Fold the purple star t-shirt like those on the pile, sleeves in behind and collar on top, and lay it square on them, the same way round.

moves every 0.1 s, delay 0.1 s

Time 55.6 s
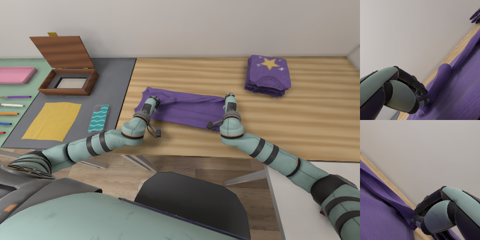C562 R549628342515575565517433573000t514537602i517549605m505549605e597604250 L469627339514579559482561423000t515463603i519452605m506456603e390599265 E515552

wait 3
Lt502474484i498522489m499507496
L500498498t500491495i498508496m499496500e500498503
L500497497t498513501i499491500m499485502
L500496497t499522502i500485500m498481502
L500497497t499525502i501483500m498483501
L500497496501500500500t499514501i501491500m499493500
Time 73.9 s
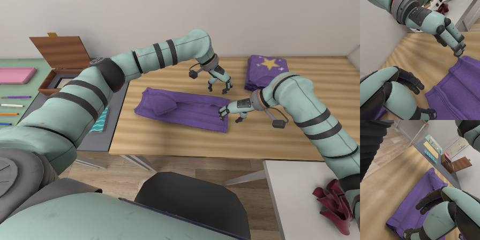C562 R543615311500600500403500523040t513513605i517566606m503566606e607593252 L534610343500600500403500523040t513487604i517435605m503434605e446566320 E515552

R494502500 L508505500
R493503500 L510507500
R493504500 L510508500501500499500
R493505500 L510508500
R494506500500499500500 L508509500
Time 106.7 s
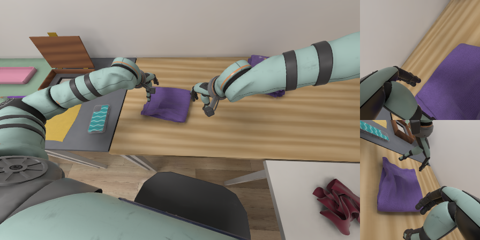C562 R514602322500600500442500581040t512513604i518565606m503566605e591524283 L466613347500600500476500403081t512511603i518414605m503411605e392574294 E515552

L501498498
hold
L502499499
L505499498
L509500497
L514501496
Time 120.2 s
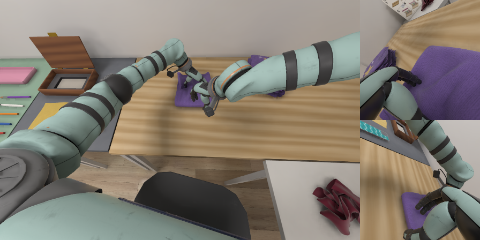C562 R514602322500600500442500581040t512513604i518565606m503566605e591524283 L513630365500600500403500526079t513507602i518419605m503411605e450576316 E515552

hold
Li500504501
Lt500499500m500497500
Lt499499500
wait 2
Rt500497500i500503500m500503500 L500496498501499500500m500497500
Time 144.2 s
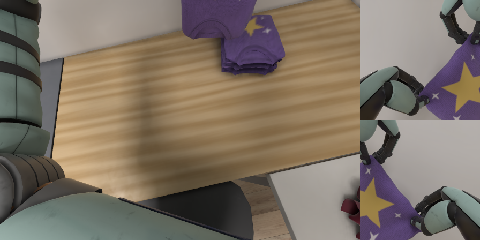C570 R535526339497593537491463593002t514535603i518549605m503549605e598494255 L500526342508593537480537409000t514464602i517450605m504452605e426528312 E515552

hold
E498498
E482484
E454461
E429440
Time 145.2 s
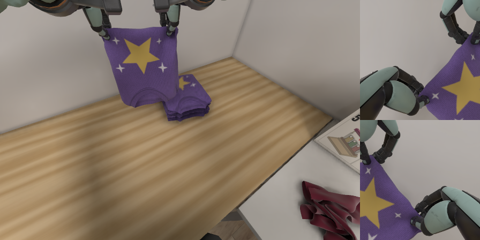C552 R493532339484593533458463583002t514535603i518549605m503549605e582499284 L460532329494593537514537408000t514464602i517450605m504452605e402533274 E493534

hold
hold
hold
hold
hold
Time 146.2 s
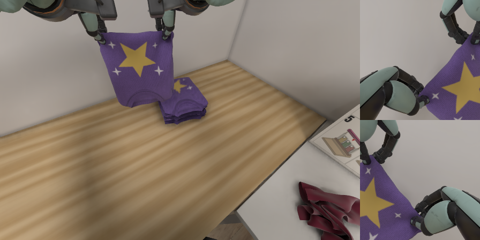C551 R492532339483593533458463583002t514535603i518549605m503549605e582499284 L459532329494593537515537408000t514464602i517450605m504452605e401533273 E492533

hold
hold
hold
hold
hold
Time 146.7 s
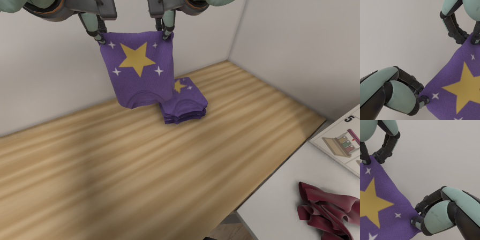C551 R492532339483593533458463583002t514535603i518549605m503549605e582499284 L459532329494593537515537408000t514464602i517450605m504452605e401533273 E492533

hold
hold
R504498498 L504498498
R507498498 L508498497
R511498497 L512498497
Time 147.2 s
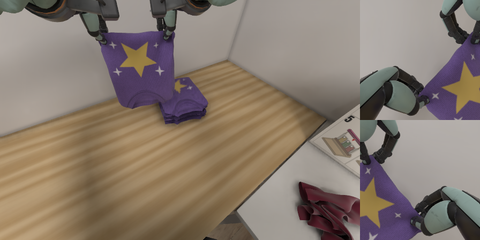C551 R493532339483593533458463583002t514535603i518549605m503549605e582499284 L460532328494593537515537408000t514464602i517450605m504452605e402533273 E492533

R514499497 L514498496
R516499497 L516498496
R517498496 L517498496
R517498496500499500500 L518499495
R516498496 L518498495
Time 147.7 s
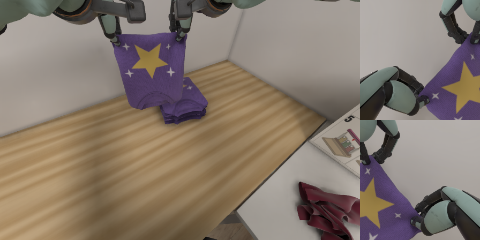C551 R501532338483593533457463583002t514535603i518549605m503549605e589501282 L468532327494593537515537408000t514464602i517450605m504452605e407529276 E492533

R516498496 L518498495500499500500
R517498496 L517498495
R517498496 L516498495
R515499496 L516498495e513500506
R515499496 L516498495
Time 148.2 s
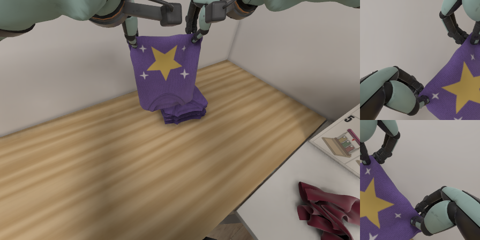C551 R510532336483593533457463582002t514535603i518549605m503549605e598503278 L478532326493593537516537409000t514464602i517450605m504452605e414524278 E492533

R515499495500499500500 L515498495
R515499495 L515500494
R515501495 L515501494
R514503495499500499500 L515503495499500499500
R513504496 L514505495
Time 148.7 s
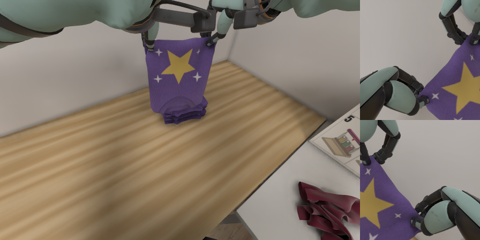C551 R519533335482593533456463582002t514535603i518549605m503549605e605506274 L487533324493593536516537408000t514464602i517450605m504452605e421521280 E492533

R513506496 L514506494
R514508495499500499500 L513508494499499500500
R513509494 L513509494
R513509495 L513509494
R511509495 L512509494499500499500
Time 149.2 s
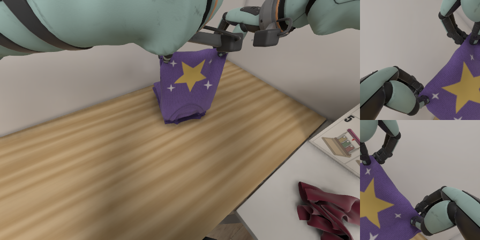C551 R526538333483593531456464582002t514535603i518549605m503549605e612510270 L494538321493593535517536408000t514464602i517450605m504452605e427519281 E492533

R510509495499499499500 L510508495e509498501
R507506496e505502495 L507506496e506497500
R505503497 L504504496e504501501
R502501497 L502501497
hold
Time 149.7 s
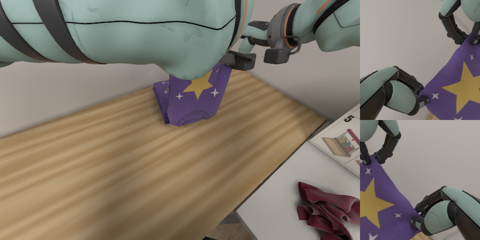C551 R531542331484594530454465582002t514535603i518549605m503549605e616512266 L499542320494594534517535408000t514464602i517450605m504452605e431517282 E492533

hold
hold
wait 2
R498498499 L498498498
R497498499 L497498498
hold
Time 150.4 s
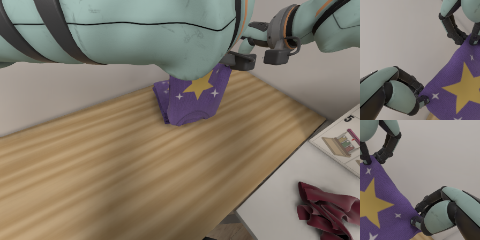C551 R531542331484594530454466582002t514535603i518549605m503549605e616513266 L499542320494594534517535408000t514464602i517450605m504452605e432517282 E492533

hold
hold
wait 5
R499500499 L499500499
R499502500 L499502500499500500500
R498504502499500500500 L498505502
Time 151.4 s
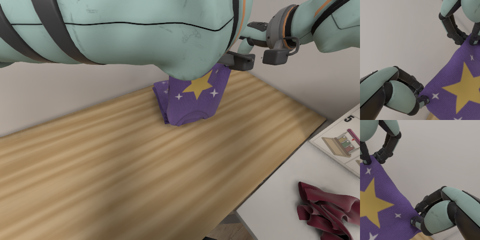C551 R531543331484594530454466582002t514535603i518549605m503549605e616512266 L499543320494594534517535408000t514464602i517450605m504452605e431517282 E492533

R497505503 L497506503
R497506504 L497506504499499500500
R497506505499501499500 L497506505
R497504507 L497505506499500500500
R496502508499500499500 L496503508
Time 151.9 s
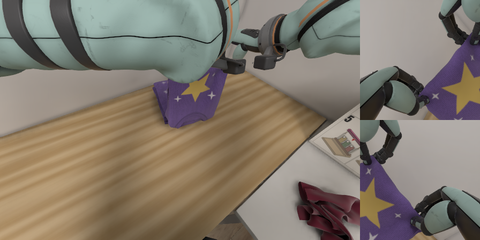C551 R530547334484595528455467583002t514535603i518549605m503549605e614513268 L498546322493595532518533407000t514464602i517450605m504452605e431521283 E492533

R495501509 L495501510499500499500
R495501511499500500500 L495500510498500499500
R495500511498500499500 L495500511e499515504
R495499511 L494500512499500500500
R495500512499500499500 L494500511498500500500
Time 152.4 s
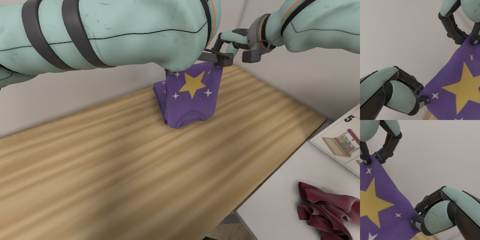C551 R528548340485596526454471584002t514535603i518549605m503549605e610512273 L496548328494595529518530406000t514464602i517450605m504452605e429526284 E492533

R495500512499500499500 L495501510
R495501511499500499500 L495501510499500499500
R495502510 L495502510499500499500
R495502510499501499500e488498510 L495503510499500500500
R495503510e489498509 L495503510499500500500
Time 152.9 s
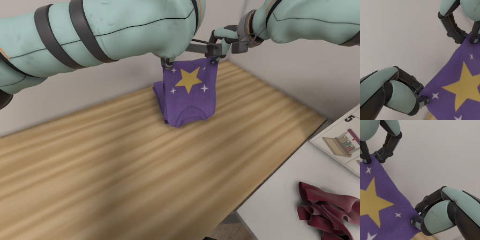C551 R526550347487596523453473584002t514535603i518549605m503549605e606512278 L493550335495596526518526405000t514464602i517450605m504452605e429530285 E492533

R495503509499500500500 L495504510499500499500
R495504509499500499500 L495504510499500499500
R495504510499500499500 L495504509499500500500
R495505510499500499500 L495505509499500500500
R496505509499500499500 L495506509499500499500
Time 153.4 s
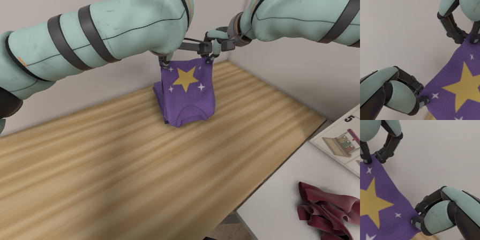C551 R523553353489597521453476585002t514535603i518549605m503549605e601512282 L491553341495597523519523405000t514464602i517450605m504452605e429534285 E492533

R496505509499500500500 L496505509499500499500
R495505509499500500500 L496505509499500500500
R496506509499500499500 L496506509499500500500
R496506509499500499500 L495505509499500500500
R495505509 L495505508499500499500
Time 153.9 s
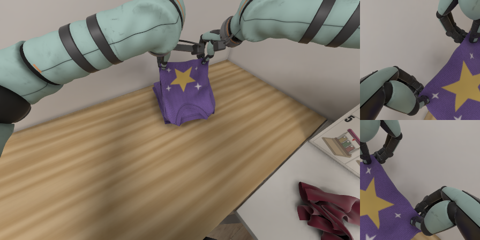C551 R521557359490598518453479586002t514535603i518549605m503549605e596514286 L489557347495598520519521404000t514464602i517450605m504452605e429538286 E492533

R495505508499500499500 L496506508499500499500
R496506508 L496506508499500500500
R496506508 L496506508499500500500
R496506508499501499500 L496506508499500500500
R497506507 L496506507499500499500
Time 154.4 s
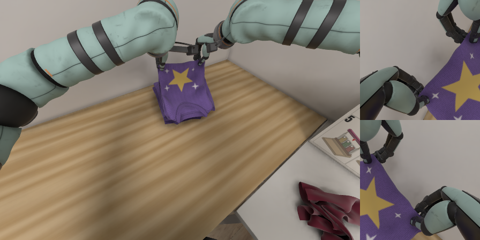C551 R519561364491598516453482586002t514535603i518549605m503549605e592516290 L487561353496598518519518404000t514464602i517450605m504452605e430541286 E492533

R497506506 L496506506
R497505506500500500500 L497505505499500500500
R497504505 L497504504
R498502503499500499500 L498503503
R498501501 L498502502
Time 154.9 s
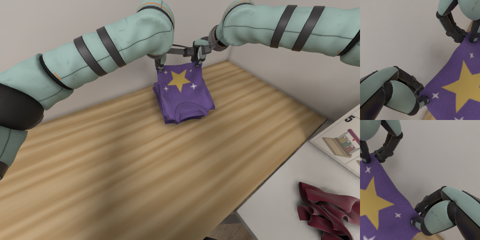C551 R518565368492599514453483587002t514535603i518549605m503549605e588519293 L485565357496599515519516403000t514464602i517450605m504452605e430543286 E492533

R498500500 L499500500500500499500
hold
hold
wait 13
L499498499
R499499500 L499499500
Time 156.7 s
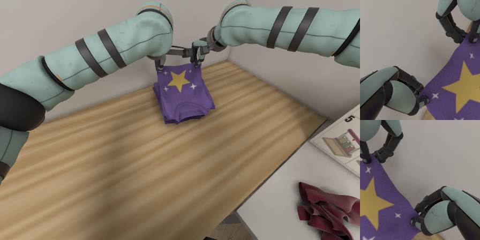C551 R517566369492599513453485587002t514535603i518549605m503549605e587519293 L485566358497599515519516403000t514464602i517450605m504452605e430544287 E492533

R499501501 L498501501499500500500
R499502502 L498502502
R498503503 L498503503
R497504503499500500500 L498504503500501500500
R497505504 L498505504
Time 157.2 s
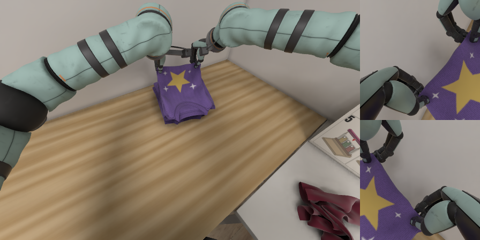C551 R517567371492599513453485587002t514535603i518549605m503549605e586520294 L485567359497599514519515403000t514464602i517450605m504452605e431544287 E492533

R498505505500500499500 L497505505499500500500
R498505505 L497505504
R497505504 L497505504
R497505504499500499500e490506505 L497505505499500500500
R498506505e489505505 L497505505
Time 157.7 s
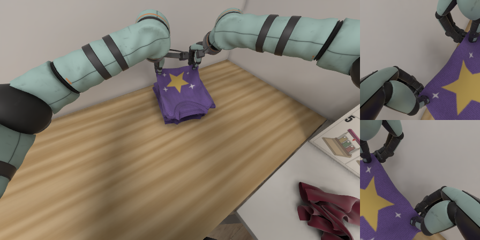C551 R516571374493599512453486587002t514535603i518549605m503549605e583523296 L483571362497599513518513403000t514464602i517450605m504453605e432546287 E492533

R497506505 L497505505
R497505504500500500500 L498505505500500499500
R498505504499500500500 L498505504499500499500
R498505505 L497505504
R497505505500500499500 L497506504
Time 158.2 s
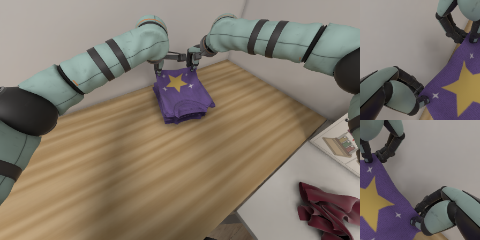C551 R515575377494599510452488587002t514535603i518549605m503549605e579525298 L482575366498599511519511402000t514464602i517450605m504453605e434548287 E492533

R497505504499500499500 L497506505499500500500
R497505504 L497505505
R497505504 L498505504
R498506505500500499500 L497505504499500500500
R498505505 L497505505
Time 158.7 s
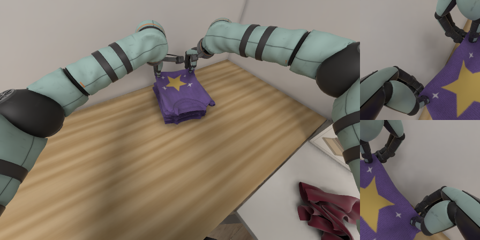C551 R513579381495599509452490587002t514535603i518549605m503549605e575529300 L481579369498600510518510402000t514464602i517450605m504453605e436549287 E492533

R497505505499500500500m501488494 L497505505
R497505505 L497505504500500499500
R497505504 L497505504499500499500
R497504505500500499500 L497504505
R497503505 L497504505
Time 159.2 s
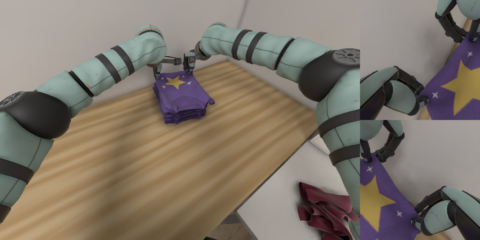C551 R512583384495600507452491587002t514534603i518549605m502548604e570533302 L480583373498600508518508402000t514464602i517450605m504453605e439550287 E492533

R497503504 L497504504500500500500
R498503503 L498503503
R499502502 L498501502500500500500
R499501501 L498500501
hold
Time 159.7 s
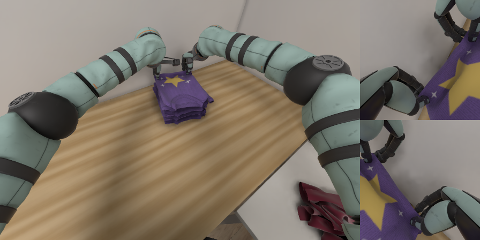C551 R511585388496600507452492587002t514534603i518549605m502548604e565536303 L479586376498600507518507402000t514464602i517450605m504453605e442550288 E492533

hold
hold
hold
R500499498499500500500
hold
hold
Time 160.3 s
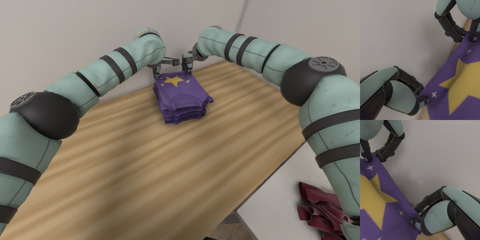C551 R511586388496600506452493587002t514534603i518549605m502548604e565537303 L479586376498600507518507402000t514464602i517450605m504453605e442550288 E492533

hold
R500499498501500500500t504529483i498479489m502490495 L500499498t503474485i499523489m500509495
R501500498502501500500t501514493i499490495m502497498 L501500499501500500500t501489495i500512495m500502498
R501500499502501501500t500495500i499503499m501505500 L501500499502500500500t499507501i500498499m500494500
R501499499502500501500t499488501i500508500m501508500 L501499499503500500500t498514502i500493500m500491501
R502500499502500501500t499486502i500508501m501508501 L501499499503500500500t498515502i500493500m500492501
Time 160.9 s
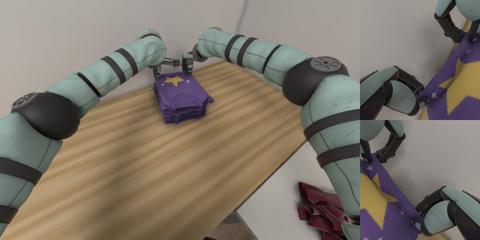C551 R511586388495600508452491587004t514534603i518550605m503550605e566537303 L479586377498600508518509402003t514465602i518450605m504450604e442551288 E492533

R502499499502500501500t499487502i500506501m501505501 L501499498502500500500t499513502i500494501
R501499498502500500500t499490501i500501500m500501500 L500499498t500505501i500498500m500499500
Rt499492501
Li500501500
Rt499495501
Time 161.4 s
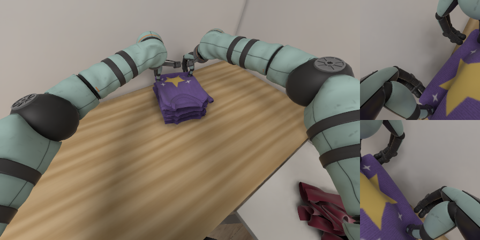C551 R512586389495599511452488587024t513521604i518557605m504557605e567537303 L480586377498599511518511402024t513479605i518443605m504443605e442551288 E492533

hold
Rt499497500 Lt500499500
hold
Rt499498500
Rt499498501
hold
Rt499499501
R500499499 L499498499501500500500
R499499500501500501500 L499499500502500500500t500500499
R499500501502500502500 L498499501503500501500
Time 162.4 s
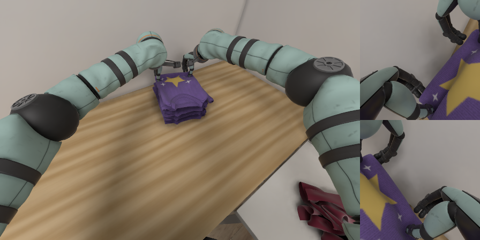C551 R512586389494599511452488587024t513521605i518557605m503557605e567537303 L479586378498599512518512402023t513478605i518443605m504443605e441551288 E492533

R499500502503500502500 L498499501503500501500
R499500502503500501500t499501500 L498499502503500500500
R499501502503500501500 L498499502503500500500t500499500
R499501502503500501500t499503499 L498499502503500501500
R498501502503500502500 L499500502504500501500t500499501
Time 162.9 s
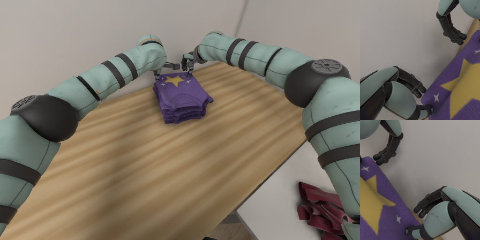C551 R511586391492598516453482586026t513519605i518557605m503557605e567538303 L479587380497598518518518403023t513478604i518443605m504443605e441552288 E492533

R498502503503500502500t499503499 L499500502
R498501503503500501500t500503499 L498500502503500500500
R499501503503500501500 L498500502504500500500
R499501503503500502500t500502500 L497500503503500501500
R498501502503500502500 L497501502502500501500
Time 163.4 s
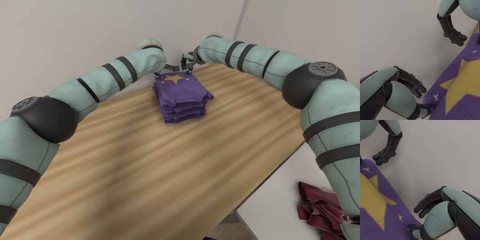C551 R510587393489597520454477586022t512522604i518557605m503557605e567539304 L478587382496597524518524405022t513477605i518443605m504443605e440553288 E492533

R499501501 L498501501502500500500
L499500500
R499500499501500500500t500499501 Lt500501500
Rt500498501
Lt500502500
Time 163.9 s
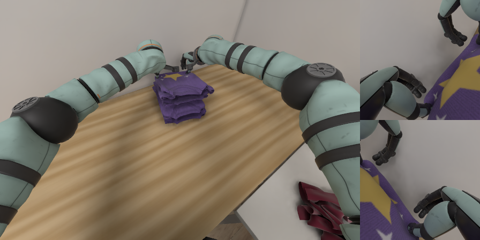C551 R510587394488597522454474585020t512524604i518557605m503557605e567540304 L478587382495597526518526405021t513477605i518443605m504443605e440553288 E492533

Rt500497500
hold
hold
R500500497t501497501 L499500498
Lt500502500
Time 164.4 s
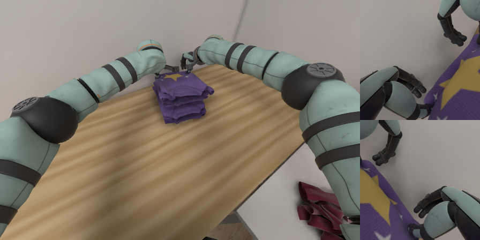C551 R510587394488597523454474585021t512523604i518557605m503557605e567540304 L478587382495597526518526405022t513478604i518443605m504443605e440553288 E492533

R500500497499500500500t501497501 L499500498499499500500
L499500497
R500501498t501497501 L500500497
R500501497500500499500
R500501497 L500500498499500500500t501500500
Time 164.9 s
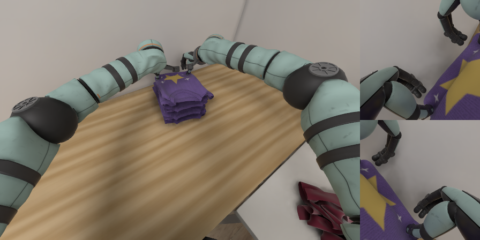C551 R510586393488597522454475585023t513522605i518557605m503557605e567540304 L478587382495597525519525405023t513479604i518443605m504443605e440553288 E492533

R500501497t500498500 Lt500499500
R500501497499499500500 L499500498
L499499498499500500500
R499500498 L499499498
R500500497 L500499497t500499500
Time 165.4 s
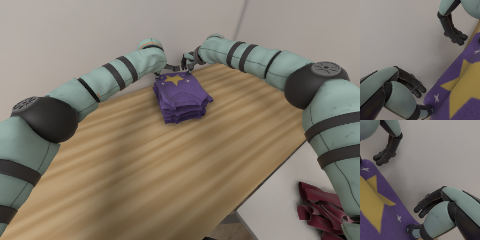C551 R510586393488597520453477585023t513521605i518557605m503557605e568539303 L478586381495597523518523405023t513479604i518443605m504443605e440553288 E492533

R500500497500500499500t500499500
Lt500499501
L500499498499500500500
hold
hold
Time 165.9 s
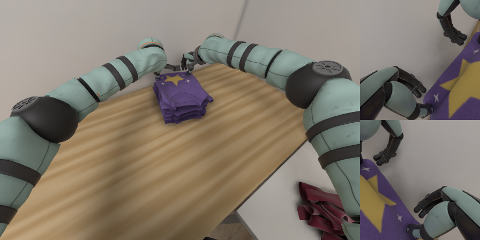C551 R510586392489597520453477585022t513522604i518557605m503557605e568539303 L478586381495597522519522404022t513478605i518443605m504443605e440553288 E492533

L499499498
Lt501500499
Rt500498501
Lt500501499
hold
Lt500501500
R500500498
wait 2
L500500499
Lt500501501
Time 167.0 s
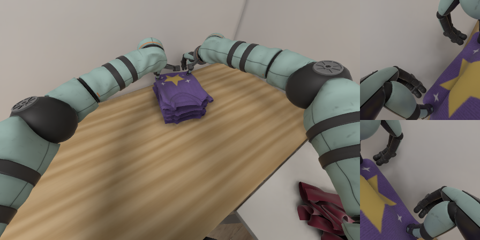C551 R510586392489597520453477585022t513522605i518557605m503557605e568539303 L478587380495597522519522404022t513478604i518443605m504443605e440553287 E492533

R500500498
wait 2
R500499498t500493500i500504500m500504500 L500498498t500505500i500496500m500496500
R500497498t500492500 L500496498t500506500
R500495498t501492500 L499495498t500507500
R500494498t501493500 L499493498
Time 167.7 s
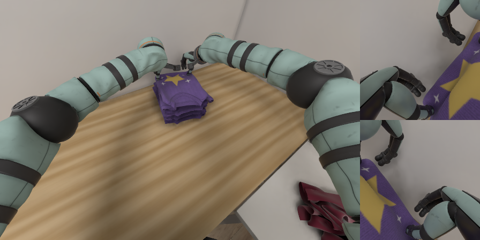C551 R510586392489597520453477585029t513519604i518560605m503560605e569538303 L479586380495597522518522404029t512481605i518440605m504440605e440553287 E492533

R500493497e495498500 L499492497501500499500
R500492497t500497500 L500492497t501500500
R500492497500501500500 L500492497t500498500
R500493497t499503500 L499493498
R500493498499500500500t499504500 L499493499t500498500
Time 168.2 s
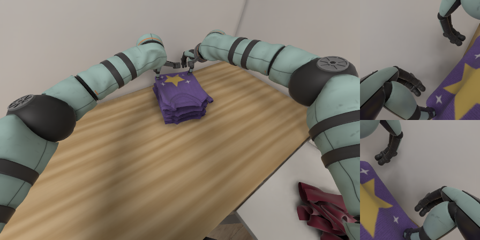C551 R511583392489597520453477586035t513514604i518561605m503561605e568536303 L478583380496597523519523404032t513483605i518439605m504439605e440552288 E492533

R499493498 L500493498
R499493498t500502500 L500493497
R500492497 L499493497
R500492497 L499493497
R500493498 L500493498
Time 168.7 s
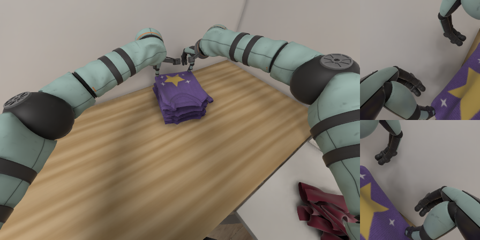C551 R511580392489598519453478586031t513518604i518561605m503561605e568535303 L478580380496597523519523404030t513482605i518439605m504439605e440550287 E492533

R499494498 L500494498
R499496497 L499496498
R500497497 L499497498
hold
hold
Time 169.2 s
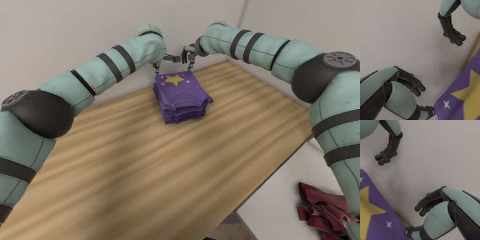C551 R511578392489598519453478586031t513518604i518561605m503561605e568534302 L478578380496597522519523404030t513482605i518439605m504439605e440549288 E492533

hold
R501495496t500494500i500506500m500506500 L499495495t500505500i500495500m500495500
R504492495t500489500i500512500m500512500 L498491493t500511500i500489500m500489500
R506488493501500501500t500486500i500514500m500514500 L496488490t500514500i500486500m500486500
R508485491i500509500 L496485488500501500500
R509483490501500500500 L497484486
